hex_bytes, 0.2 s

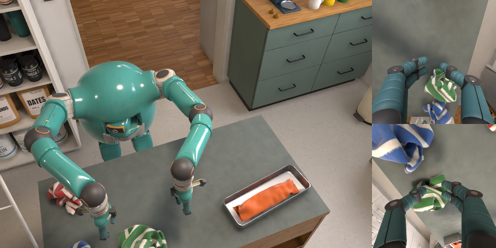R -277 1096 478, 0 100 1, -1 -1 100, 30, tips 0 -24 146, 12 23 147, -12 23 147. L -17 1092 559, 0 100 0, 31 0 -95, 22, tips 0 20 145, 12 -19 147, -12 -19 146. Base. Camera 2101, -1 76 66, 100 1 0

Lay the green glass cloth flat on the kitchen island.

7DF82D81F8027FB98DC34800800800800800800800800800800800800800800800D21800800800800800800800800800800800800
